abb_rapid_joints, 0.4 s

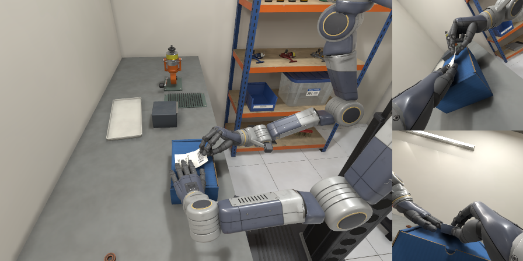R joints 39 -19 -43 81 141 -36 -140, 476 -6 112, 76 49 -43, 51 -3 86, 0, tips 15 39 125, 24 51 125, 6 52 125, -10 43 56, -22 42 51. L joints 11 24 -3 60 58 -81 -91, 514 102 28, 9 -32 -94, -25 91 -33, 33, tips 55 -104 74, 27 -147 92, 5 -156 99, -17 -146 95, -40 -123 85. Torso joints 656. Base. Camera 494 525 616, 2 -79 -61, -100 -3 1
T_ROB_R: MoveAbsJ [39.5,-19.1,-43.0,80.7,140.7,-36.2,-140.2], vmax, fine, tool0;
T_ROB_R: g_MoveTo 0.0;
T_ROB_R: Set_thumb [15.2,39.0,124.6];
T_ROB_R: Set_index [24.1,50.5,124.8];
T_ROB_R: Set_middle [5.9,52.0,125.3];
T_ROB_R: Set_ring [-9.7,43.5,55.5];
T_ROB_R: Set_little [-21.9,41.6,50.6];
T_ROB_L: MoveAbsJ [11.0,24.2,-2.9,60.3,58.1,-81.1,-91.0], vmax, fine, tool0;
T_ROB_L: g_MoveTo 32.9;
T_ROB_L: Set_thumb [55.3,-103.6,74.1];
T_ROB_L: Set_index [27.0,-147.1,92.4];
T_ROB_L: Set_middle [4.7,-155.9,98.7];
T_ROB_L: Set_ring [-17.3,-146.3,95.4];
T_ROB_L: Set_little [-39.8,-122.7,84.6];
Set_torso [656.4];
Set_base [0.0,0.0,0.0];

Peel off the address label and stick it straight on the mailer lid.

T_ROB_R: MoveAbsJ [39.4,-19.2,-42.9,80.9,140.6,-36.2,-140.1], vmax, fine, tool0;
T_ROB_R: g_MoveTo 10.0;
T_ROB_R: Set_thumb [15.4,32.0,123.9];
T_ROB_R: Set_index [24.1,59.2,124.7];
T_ROB_R: Set_middle [5.9,60.8,125.2];
T_ROB_R: Set_ring [-9.8,42.6,57.4];
T_ROB_R: Set_little [-21.7,41.1,52.6];
T_ROB_L: MoveAbsJ [10.7,24.3,-3.4,60.3,56.6,-80.7,-90.0], vmax, fine, tool0;
T_ROB_L: g_MoveTo 16.4;
T_ROB_L: Set_thumb [56.0,-103.5,74.2];
T_ROB_L: Set_index [27.1,-137.9,102.8];
T_ROB_L: Set_middle [3.6,-150.7,105.5];
T_ROB_L: Set_ring [-18.4,-142.4,100.5];
T_ROB_L: Set_little [-40.2,-122.9,85.2];
Set_base [0.0,-0.1,0.0];
